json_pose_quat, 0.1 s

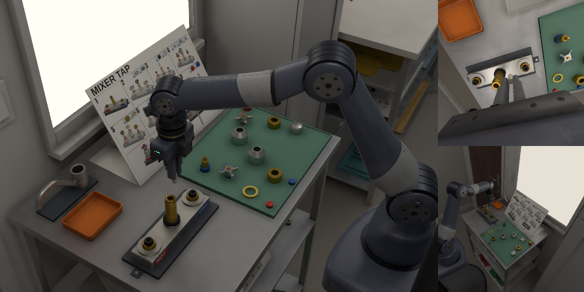R 536 262 1016, 0 -1 -100, 14 -99 1, 11. Base. Camera -145 928 1917, 48 -59 -65, -77 -64 1
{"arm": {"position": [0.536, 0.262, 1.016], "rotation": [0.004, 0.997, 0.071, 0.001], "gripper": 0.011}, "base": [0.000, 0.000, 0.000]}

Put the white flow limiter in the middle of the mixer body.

{"arm": {"position": [0.517, 0.295, 1.025], "rotation": [0.002, 0.997, 0.071, -0.001], "gripper": 0.000}}
